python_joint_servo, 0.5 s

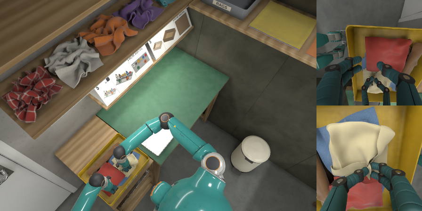R joints 90 34 -86 90 -92 72 75, 448 -14 47, -2 5 -100, -100 0 2, 1, tips 0 -9 144, 12 10 146, -12 8 145. L joints 88 58 -81 111 -89 71 71, 421 118 111, 0 -14 -99, 100 0 0, 34, tips 0 26 146, 12 -25 147, -12 -25 147. Torso joints 479. Base. Camera 67 161 1422, 31 -41 -86, -79 -62 1
right.servo_j([1.575, 0.587, -1.504, 1.566, -1.608, 1.260, 1.300])
right.gripper.move(0.001)
right.move_thumb(0.000, -0.009, 0.144)
right.move_index(0.012, 0.010, 0.146)
right.move_middle(-0.012, 0.008, 0.145)
left.servo_j([1.542, 1.014, -1.408, 1.937, -1.545, 1.243, 1.236])
left.gripper.move(0.034)
left.move_thumb(0.000, 0.026, 0.146)
left.move_index(0.012, -0.025, 0.147)
left.move_middle(-0.012, -0.025, 0.147)
torso.move(0.479)
base.move(0.000, 0.000, 0.000)

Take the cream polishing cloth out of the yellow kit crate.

right.servo_j([1.584, 0.662, -1.475, 1.628, -1.590, 1.258, 1.281])
right.gripper.move(0.000)
right.move_thumb(0.000, 0.004, 0.138)
right.move_index(0.012, -0.001, 0.141)
right.move_middle(-0.012, 0.000, 0.141)
left.gripper.move(0.035)
left.move_thumb(0.000, 0.027, 0.146)
